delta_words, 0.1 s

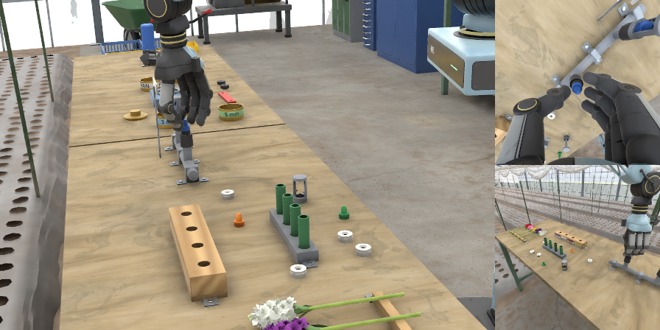R -171 464 1704, 5 100 9, 57 -10 81, 24, tips 0 -25 176, 30 18 177, 0 23 178, -30 20 178. Camera 604, -2 33 95, 100 5 0

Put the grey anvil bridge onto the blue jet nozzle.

R right 1 up 8 tipaway 0 open 2t500497500i500506501m500501500r500504500
